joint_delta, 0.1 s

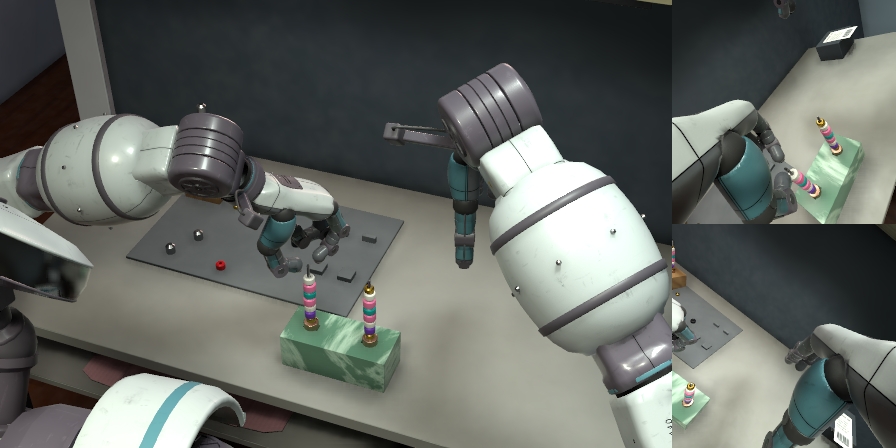R joints 97 78 -22 125 -99 98 -140, 590 -403 306, 0 0 -100, 100 0 0, 119, tips 21 -14 152, 30 130 154, 6 130 155. L joints 116 18 -67 119 58 -90 52, 610 -173 168, 2 -1 -100, -76 64 -2, 6, tips 24 -39 133, 26 -77 135, 9 -54 91. Torso joints 270. Base. Camera -407 -519 1071, 76 22 -61, 26 -96 -3

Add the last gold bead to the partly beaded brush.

R501498499500499502500500t500500500i500500500 L501524517479519514458501t500500500i500500500m500500502
